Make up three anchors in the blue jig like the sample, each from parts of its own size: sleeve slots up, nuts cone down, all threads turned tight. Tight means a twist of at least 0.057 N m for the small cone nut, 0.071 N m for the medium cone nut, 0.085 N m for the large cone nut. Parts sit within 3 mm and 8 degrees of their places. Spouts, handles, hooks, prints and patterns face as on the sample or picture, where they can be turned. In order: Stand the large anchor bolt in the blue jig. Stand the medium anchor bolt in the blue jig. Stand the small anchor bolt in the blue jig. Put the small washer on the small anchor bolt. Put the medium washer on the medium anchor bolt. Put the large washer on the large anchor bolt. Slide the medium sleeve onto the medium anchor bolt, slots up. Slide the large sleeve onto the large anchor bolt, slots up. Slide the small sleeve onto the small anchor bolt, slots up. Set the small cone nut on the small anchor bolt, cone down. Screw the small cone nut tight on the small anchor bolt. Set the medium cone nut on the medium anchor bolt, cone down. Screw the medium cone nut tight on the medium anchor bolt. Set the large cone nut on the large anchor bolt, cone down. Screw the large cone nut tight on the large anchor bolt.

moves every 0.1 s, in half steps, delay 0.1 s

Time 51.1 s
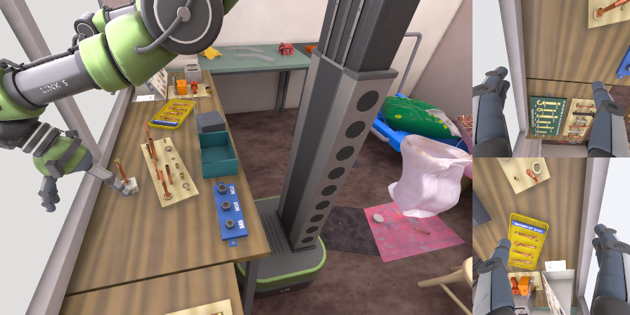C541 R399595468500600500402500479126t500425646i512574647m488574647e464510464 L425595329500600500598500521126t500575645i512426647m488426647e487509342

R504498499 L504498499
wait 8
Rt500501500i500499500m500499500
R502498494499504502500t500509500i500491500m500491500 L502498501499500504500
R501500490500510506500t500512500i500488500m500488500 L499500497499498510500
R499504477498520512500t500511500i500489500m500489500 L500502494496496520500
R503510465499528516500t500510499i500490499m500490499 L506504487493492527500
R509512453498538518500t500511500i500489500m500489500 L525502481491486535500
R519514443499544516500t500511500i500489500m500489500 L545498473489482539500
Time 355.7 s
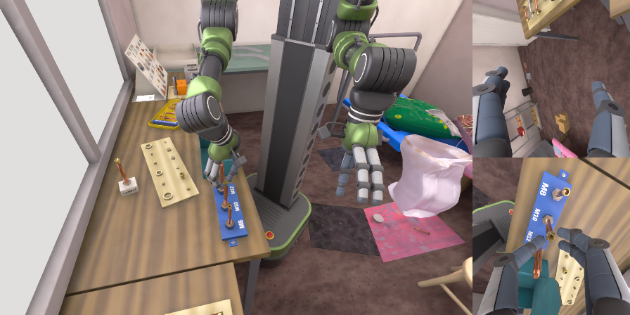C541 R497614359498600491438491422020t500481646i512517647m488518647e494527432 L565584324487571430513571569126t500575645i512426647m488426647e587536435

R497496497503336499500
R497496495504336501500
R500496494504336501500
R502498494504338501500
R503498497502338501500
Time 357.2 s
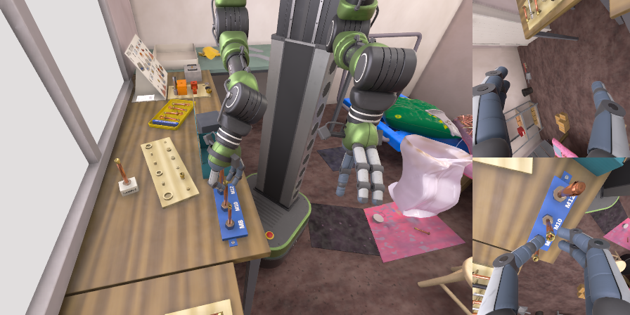C541 R500614357502600509560492580020t500481646i512517647m488518647e501535449 L565584324487571430513571569126t500575645i512426647m488426647e587536435

R499498502497452501500
hold
hold
hold
hold
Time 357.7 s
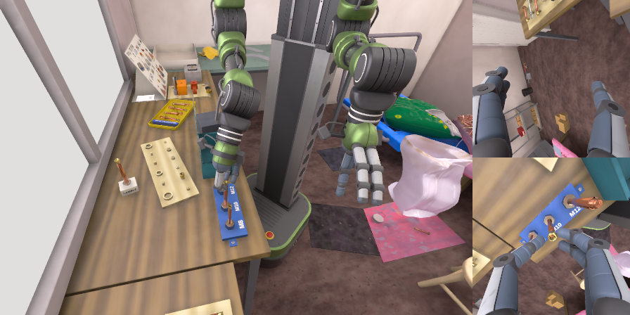C541 R499614357499600508542493590020t500481646i512517647m488518647e500536452 L565584324487571430513571569126t500575645i512426647m488426647e587536435

Rt500508500i500491500
Ri500485496
Ri500485495
Rt500504500i500486494
Rt500507498i500483491
Rt500511496i500483491
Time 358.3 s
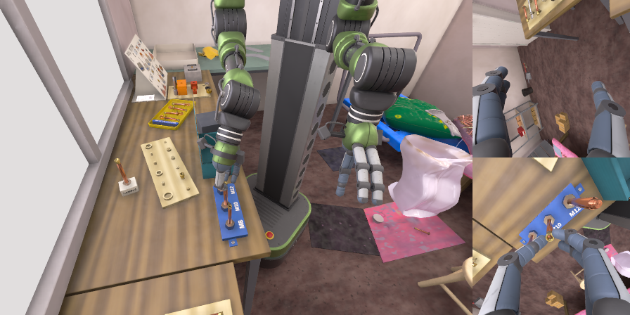C541 R499613357499600508542493590011t500485647i512509645m488518647e500536452 L565584324487571430513571569126t500575645i512426647m488426647e587536435

Rt500514494i500483491
Rt500517493
Rt500519491
Rt500521490
hold
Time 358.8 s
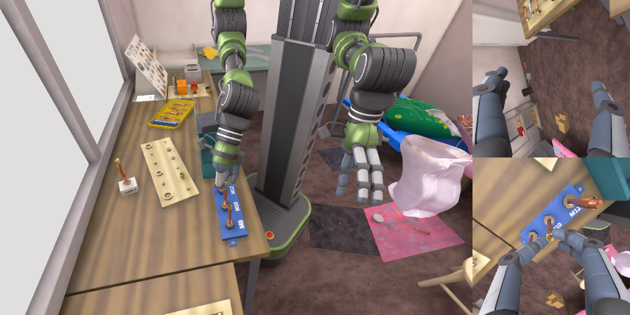C541 R499614357499600508542493590009t500488646i512510645m488518647e500536452 L565584324487571430513571569126t500575645i512426647m488426647e587536435

hold
hold
R499498502500532500500
R499498502498562499500
R498498499498584499500
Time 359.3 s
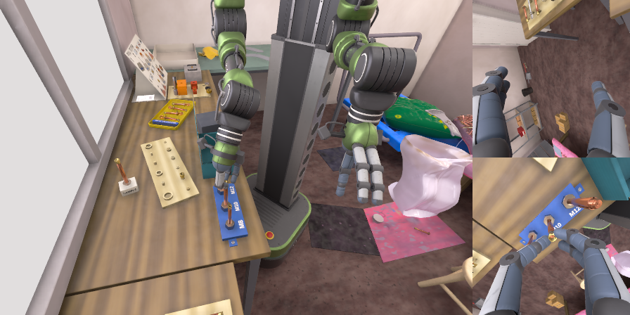C541 R499614357500600509548493587007t500491645i512512646m488518647e500535451 L565584324487571430513571569126t500575645i512426647m488426647e587536435

R496498499497592501500
R496498499499592502500
R496498499499592502500
R496498501500592500500
R493498502500592500500
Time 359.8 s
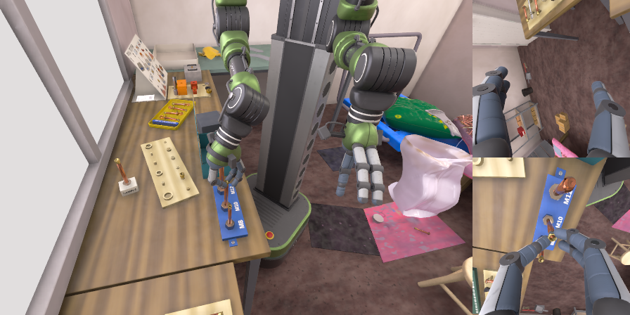C541 R499614357505600506589493545007t500491645i512513646m488518647e502532443 L565584324487571430513571569126t500575645i512426647m488426647e587536435

R493498502500592500500
R493498502500592500500
R494498504502592501500
R494498504502592501500
R494498504502592501500
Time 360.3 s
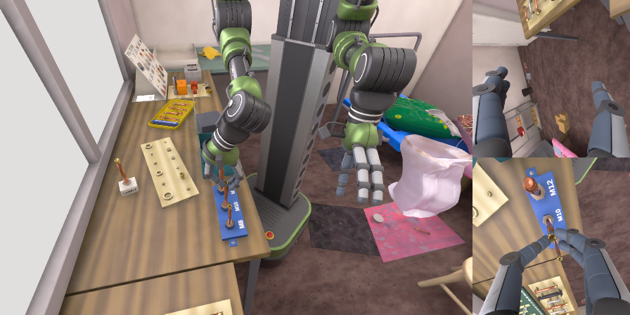C541 R498614357508600502599492486007t500491645i512513646m488518647e502527433 L565584324487571430513571569126t500575645i512426647m488426647e587536435

R494498504500592500500
R496498507500592500500
R496498507500592500500
R496498507502592501500
R497498508502592501500
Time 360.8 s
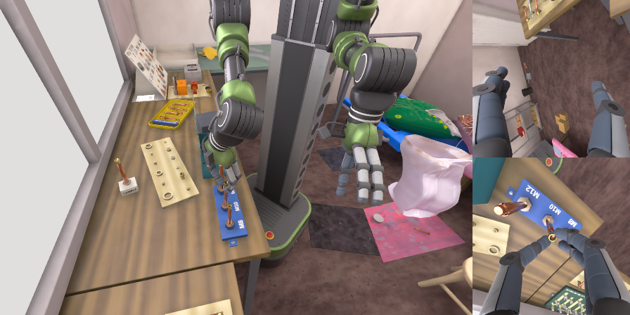C541 R497614357508600497573492432007t500491644i512513646m488518647e501523425 L565584324487571430513571569126t500575645i512426647m488426647e587536435

R497498508500592500500
R497498509500592500500
R499498510500592500500
R499498510500592500500
R501498509500592500500
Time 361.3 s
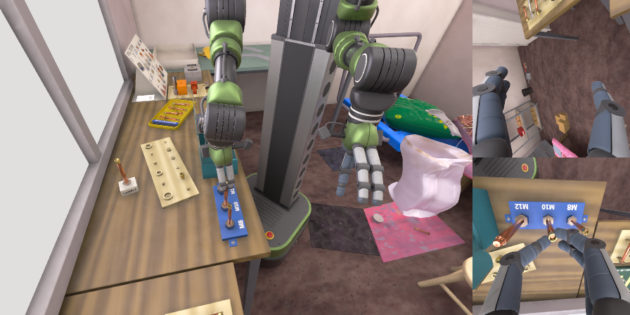C541 R497614358505600493520492402007t500491644i512513646m488518647e497521424 L565584324487571430513571569126t500575645i512426647m488426647e587536435

R499498508501592498500
R501498509501592498500
R502498507501592498500
R502498507500592500500
R504498508500592500500
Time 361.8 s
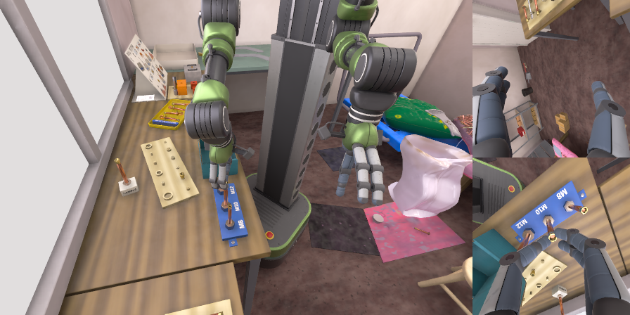C541 R497614359501600492460493409007t500491644i512513646m488518647e494524428 L565584324487571430513571569126t500575645i512426647m488426647e587536435

R504498508500592500500
R504498508501592498500
R504498506501592498500
R504498506501592498500
R507498504500592500500
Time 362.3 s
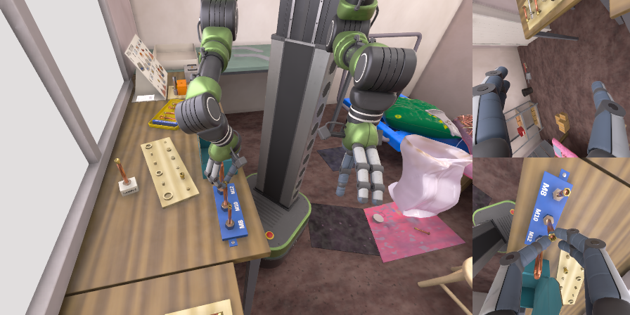C541 R498614360496600493415493448007t500491644i512513646m488518647e493529437 L565584324487571430513571569126t500575645i512426647m488426647e587536435

R505498504498592499500
R508498503498592499500t500497501
R505498504498588499500t500495502
R506498502498574499500t500494503
R499498502500500500500t500500501
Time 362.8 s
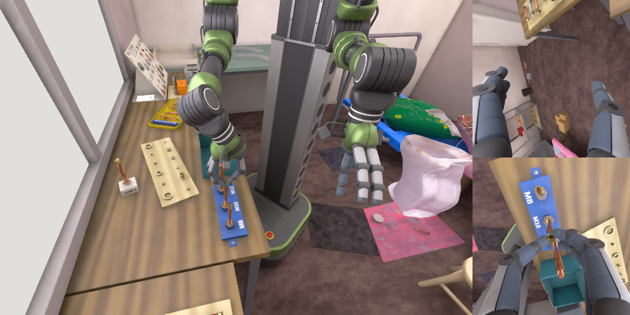C541 R499614360492600496400492505012t500484647i512507644m488518647e494534446 L565584324487570430513571569126t500575645i512426647m488426647e587536435

Rt500508499
Rt500517495
hold
hold
Rt500510495
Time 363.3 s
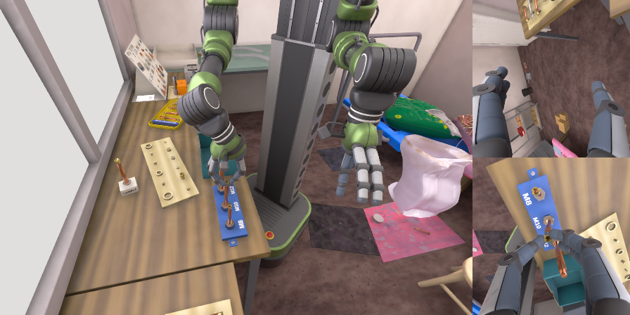C541 R498614360493600496400493500011t500484648i512507644m488518647e494533444 L565584324487571430513571569126t500575645i512426647m488426647e587536435

Rt500513493
Rt500514492
R497498501t500517491
R494498500t500520490
R491498501t500522489
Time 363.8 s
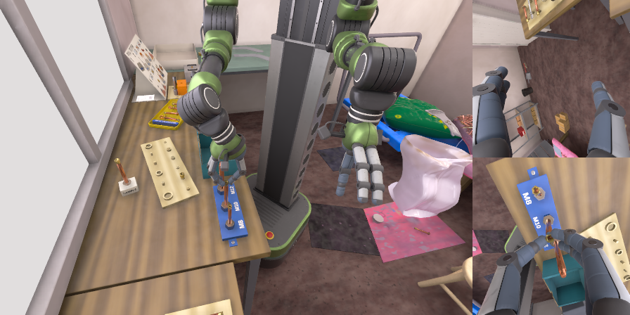C541 R498614360493600496400493500010t500487645i512509645m488518647e494533444 L565584324487570430513571569126t500575645i512426647m488426647e587536435

hold
hold
hold
hold
hold
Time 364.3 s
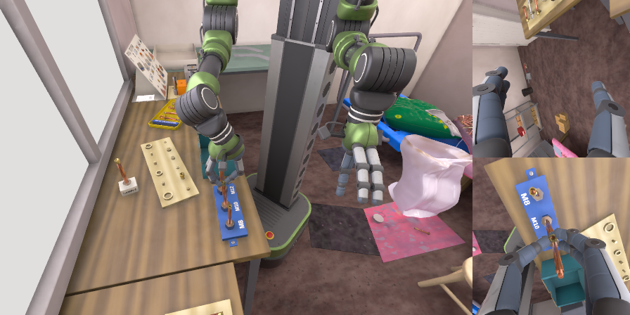C541 R497614360492600496400492499007t500491644i512513646m488518647e493533444 L565584324487570430513571569126t500575645i512426647m488426647e587536435

R503498503t500499501i500484493
R508498503i500494498
R509498503t500499500i500501500m500501500
R509500503499502497500t500502498i500504501m500503500
Rt500501498i500505500
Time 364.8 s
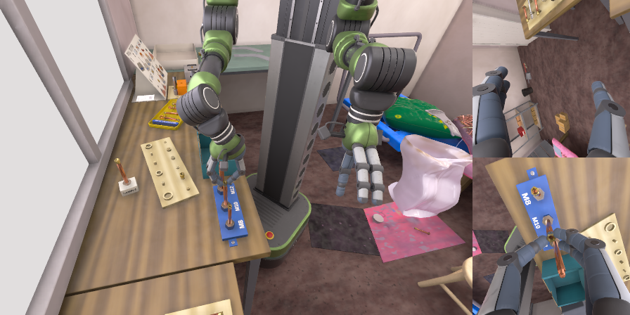C541 R498614360493600496400493500012t500487645i512513646m488519647e494533445 L565584324487571430513571569126t500575645i512426647m488426647e587536435

Rt500500499i500503500m500501500
Rm500499500
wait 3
R501498503
hold
hold
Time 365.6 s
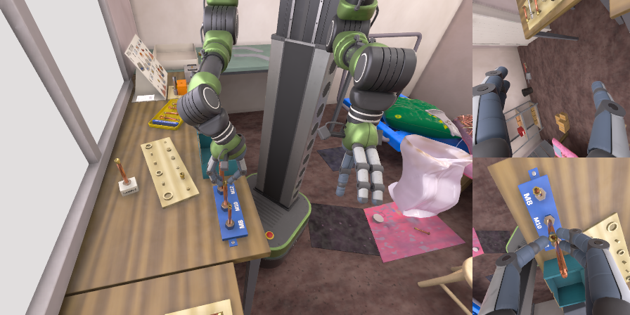C541 R499614360493600496400493500013t500487644i512516646m488519647e494533445 L565584324487571430513571569126t500575645i512426647m488426647e587536435

hold
hold
hold
hold
hold
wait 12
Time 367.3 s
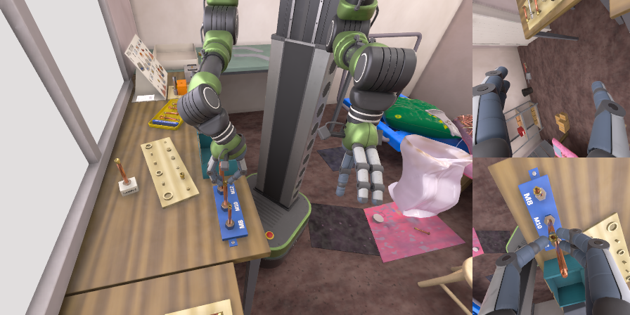C541 R499614360493600496400493500013t500487644i512516646m488519647e494533445 L565584324487571430513571569126t500575645i512426647m488426647e587536435

hold
hold
hold
hold
hold
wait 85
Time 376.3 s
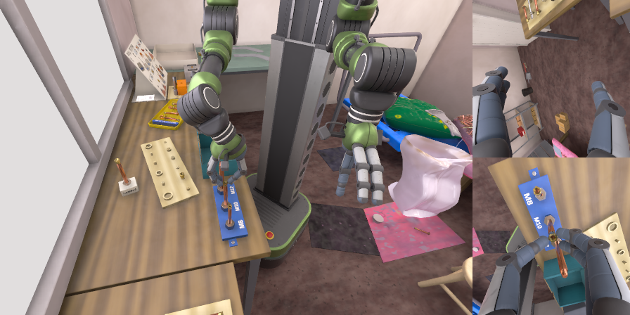C541 R499614360493600496400493500014t500487644i512516646m488519647e494533445 L565584324487571430513571569126t500575645i512426647m488426647e587536435

hold
hold
hold
hold
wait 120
R499486504t500495500i500502500m500502500
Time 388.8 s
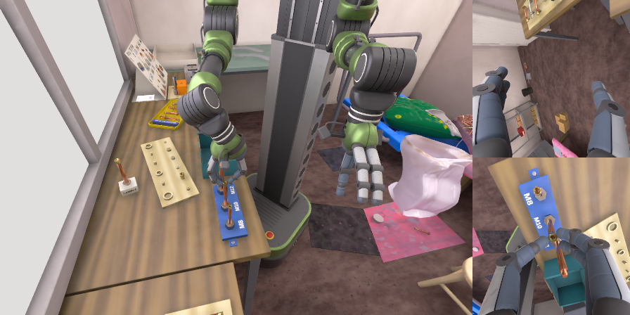C541 R499614360493600496400493500014t500487644i512516646m488519647e494533445 L565584324487571430513571569126t500575645i512426647m488426647e587536435

R499472504t500494501i500503501m500501500
R496450505499502502500t500493501
R489438509499504502500
R469452517500512500500i500501500
R444478528500520500500
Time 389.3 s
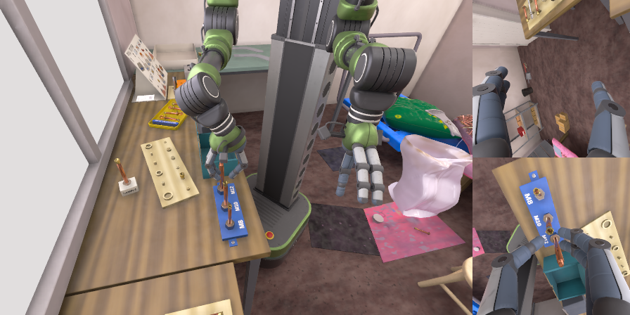C541 R497606361493600496400493502022t500480645i512519647m488520647e494534448 L565584324487570430513571569126t500575645i512426647m488426647e587536435

R418510542501530498500
R397532550500538500500
R384548558500544500500
R378554563500546500500
R377556566500548500500
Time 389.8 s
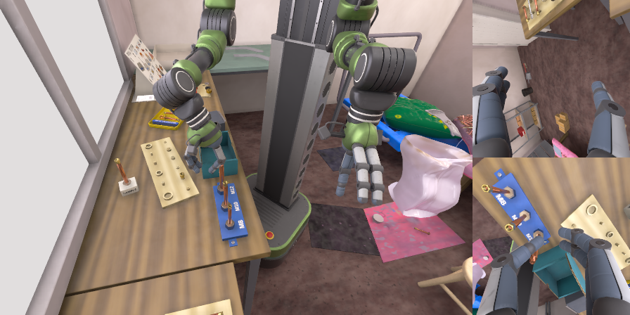C541 R478611369493600498404494526023t500480645i512519647m488520647e490537456 L565584324487571430513571569126t500575645i512426647m488426647e587536435

R381556568500546500500
R395562575500544500500
R416566582499540502500
R451572589501532503500
R481572589501524504500
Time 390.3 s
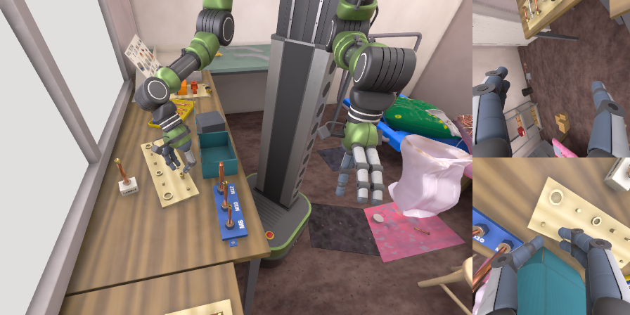C541 R459623384493600500415494552023t500480645i512519647m488520647e488538464 L564584324487571430513571569126t500575645i512426647m488426647e587536435

R500562570501516503500
R506550546
R504532525
R503516509499502502500
hold
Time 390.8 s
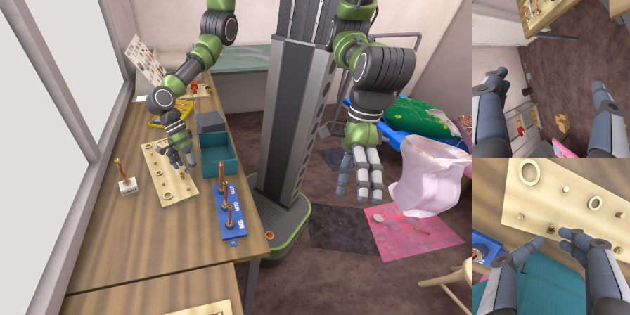C541 R459633393492600501419493558023t500480645i512519647m488520647e490539469 L565584324487570430513571569126t500575645i512426647m488426647e587536435

hold
hold
hold
R502500501
R501500496 B499498500
R503500492 B497497500
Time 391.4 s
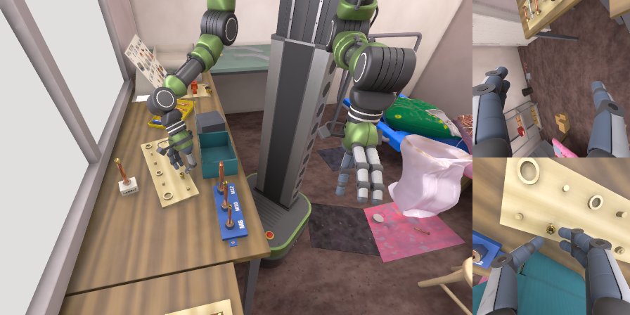C541 R459633393492600501419493558023t500480645i512519647m488520647e491539469 L565584324487570430513571569126t500575645i512426647m488426647e587536436

R504498487 B496495500
R506498483 B495493500
R506498477 B494491500
R505498472 B493490500
R508498469 B492489499
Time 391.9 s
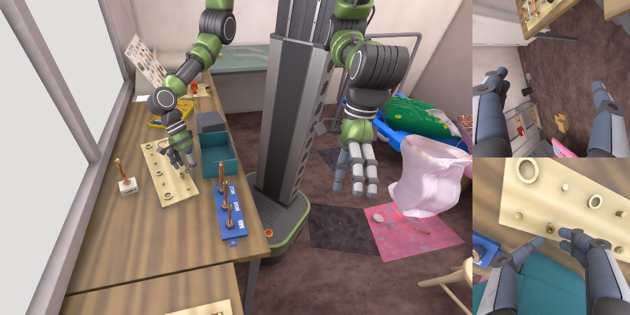C541 R459633393492600501419493558023t500480645i512519647m488520647e488539471 L564584329487570430513571569126t500575645i512426647m488426647e586536440

R509498465 B491488499
R511500461 B490488500
R509498461 B490487500
R511498460 B490487500
R510498457 B491487500
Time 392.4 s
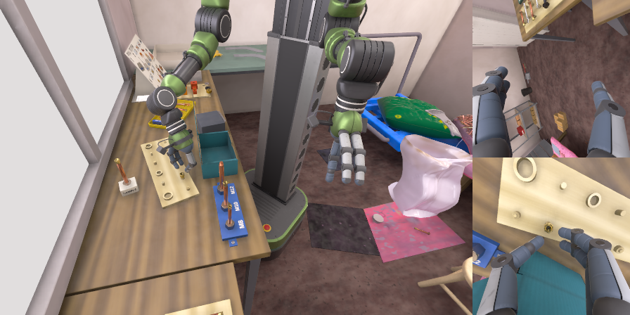C541 R459633394492600501419493558023t500480645i512519647m488520647e484537473 L562584337487570430513571569126t500575645i512426647m488426647e584536448

R509500459 B491487500
R509500459 B491488499
R509498461 B491489499
R509498465 B492490500
R511498468 B493490500
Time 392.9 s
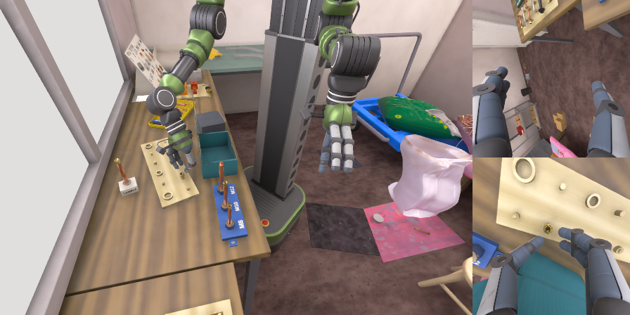C541 R459633394492600501419493558023t500480645i512519647m488520647e481535473 L560584344487570430513571569126t500575645i512426647m488426647e582536456

R509498473 B494492500
R505498478 B495494500
R505498485 B497496500
R504498489 B498497500
hold
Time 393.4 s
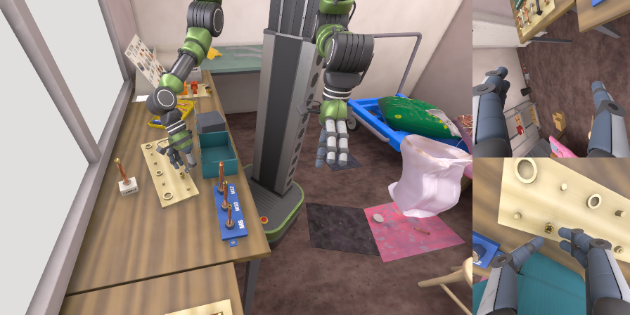C541 R459633393492600501419493558023t500480645i512519647m488520647e479533472 L559584348487570430513571569126t500575645i512426647m488426647e581536459

hold
hold
hold
hold
R500510500
R501522498
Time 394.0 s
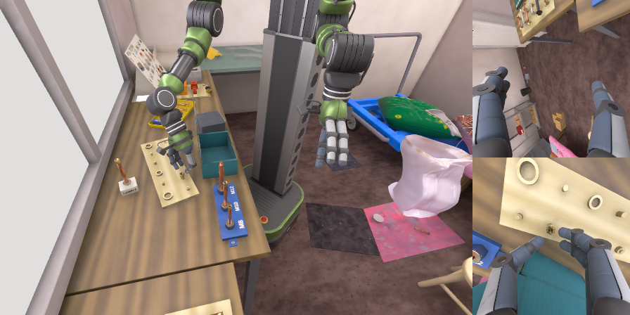C541 R459633393492600501419493558023t500480645i512519647m488520647e479533472 L559584348487570430513571569126t500575645i512426647m488426647e581536459

R501532498
R501536498
R500526500
hold
hold
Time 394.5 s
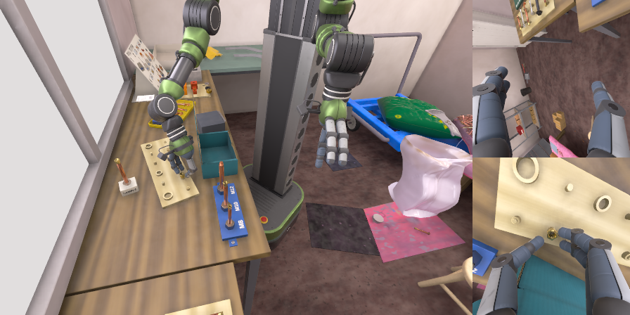C541 R459639392492600501419493558023t500480645i512519647m488520647e476531466 L559584348487571430513571569126t500575645i512426647m488426647e581536459

hold
hold
hold
Rt500502501i500498501
Ri500496499
hold
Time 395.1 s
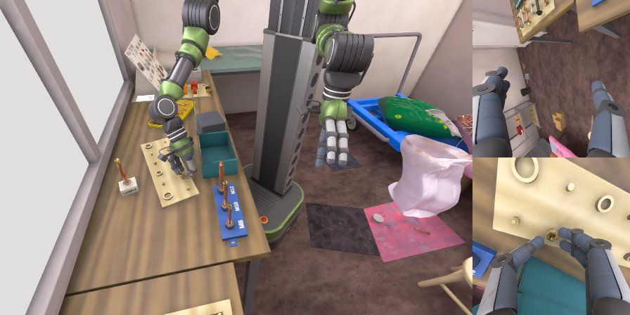C541 R459639392492600501419493558022t500480645i512519647m488520647e476530466 L559584348487570430513571569126t500575645i512426647m488426647e581536459

Rt500503501i500495499
Rt500504500i500496499
Rt500504500
Rt500505499i500496499
Rt500506499
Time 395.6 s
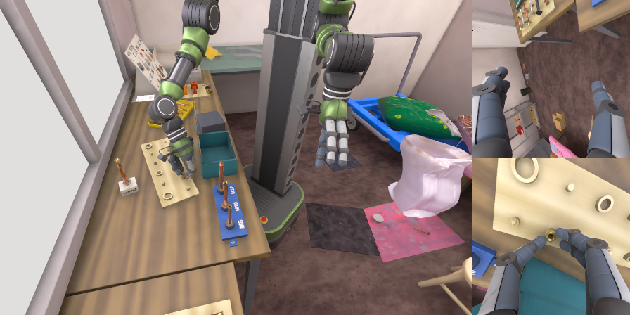C541 R459639392492600501419493558016t500484646i512515646m488520647e476530466 L559584348487570430513571569126t500575645i512426647m488426647e581536459

Rt500506498
Rt500507498
hold
Rt500506498
hold
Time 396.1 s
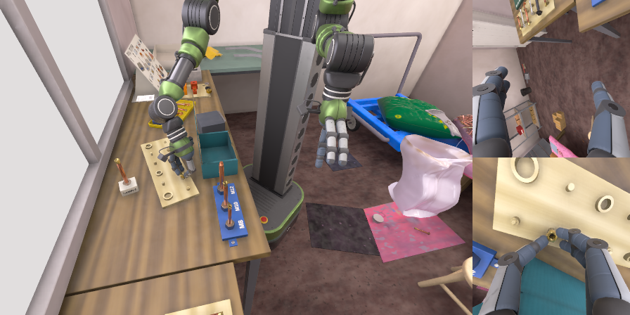C541 R459639392492600501419493558013t500488646i512516647m488520647e476530466 L559584348487570430513571569126t500575645i512426647m488426647e581536459

hold
R501486503
R500470500
R499442489499496497500
R498416474497490495500
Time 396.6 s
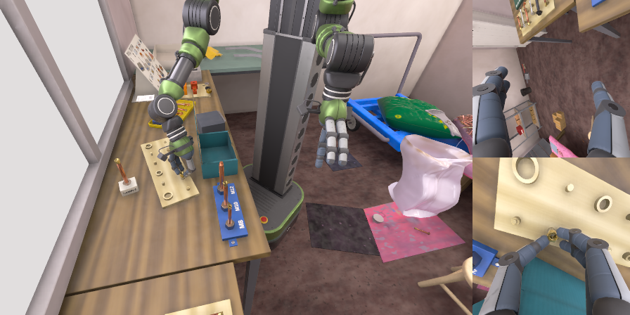C541 R459637392492600501419493558013t500489645i512516647m488520647e477532469 L559584348487571430513571569126t500575645i512426647m488426647e581536459

R497394453494480492500
R499382434493470489500
R515378423495458490500
R537382420497448491500
R568390428499436496500
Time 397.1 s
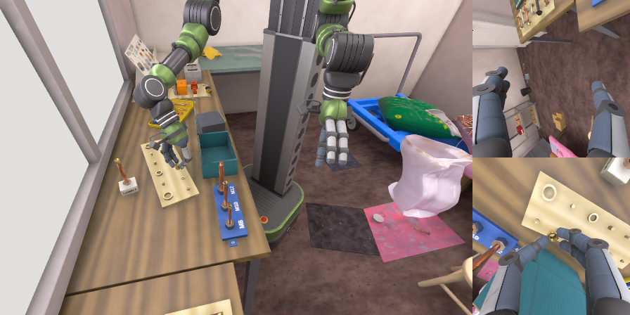C541 R460617381497600496410499544013t500489645i512516647m488520647e476530465 L559584348487570430513571569126t500575645i512426647m488426647e581536459

R592400438500428500500
R609416458501420504500
R617432478502416507500
R614456504502412507500
R606478523499412508500
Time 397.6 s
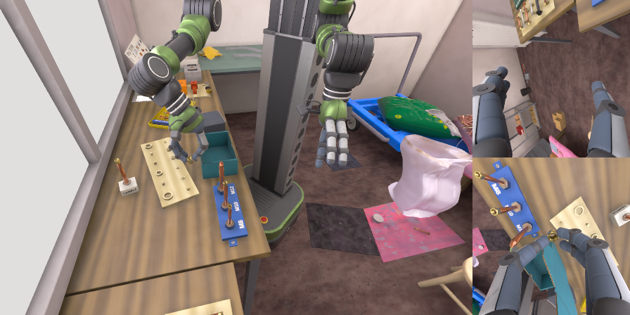C541 R478600372498600496400498496013t500489645i512516647m488520647e482525455 L559584348487570430513571569126t500575645i512426647m488426647e581536460

R590502532498420506500
R573522535498432506500
R548532527499454504500
R528536518499474502500
R511528510
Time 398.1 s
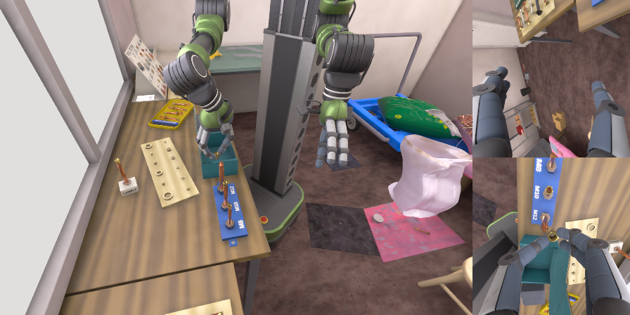C541 R493602376496600493413493451013t500489645i512516647m488520647e488526455 L559584348487571430513571569126t500575645i512426647m488426647e581536459

hold
hold
hold
hold
R501500503
R501502503
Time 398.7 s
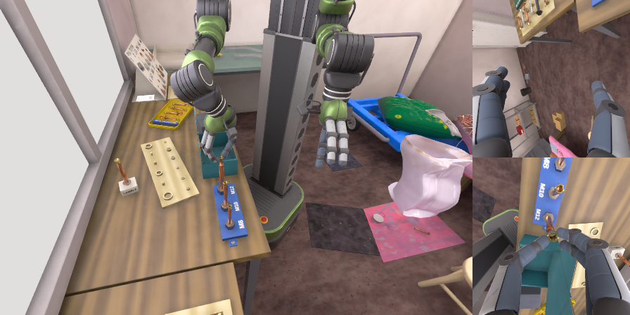C541 R494605377496600493414493449013t500489645i512516647m488520647e488526455 L559584348487570430513571569126t500575645i512426647m488426647e581536459

R503504503
R503504503
hold
R501504504
R499504504
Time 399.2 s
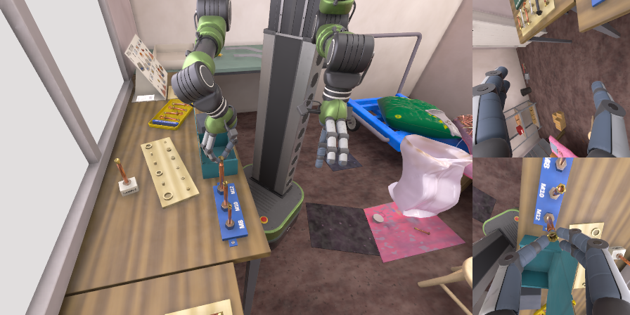C541 R494605377496600493414493449013t500489645i512516647m488520647e488526455 L559584348487571430513571569126t500575645i512426647m488426647e581536459

hold
hold
hold
R501500503
R501500503500508500500
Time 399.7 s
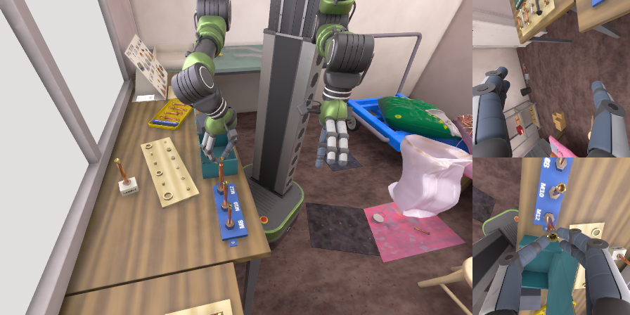C541 R494606377496600493414493449012t500489645i512516647m488520647e488526455 L559584348487571430513571569126t500575645i512426647m488426647e581536459

R503500503500536500500
R503500503499572502500
R506500502499610502500
R508500503500638500500
R508500501498654499500
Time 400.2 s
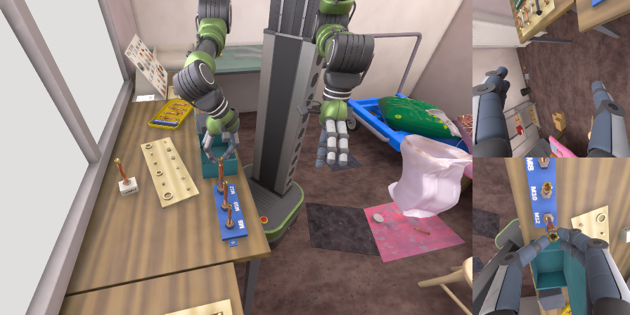C541 R495606377492600496401492494012t500489645i512516647m488520647e489530462 L559584348487571430513571569126t500575645i512426647m488426647e581536459

R509500499499654497500
R509498497497634497500
R508498496497612497500
R506500496496592499500
R503500497498576499500
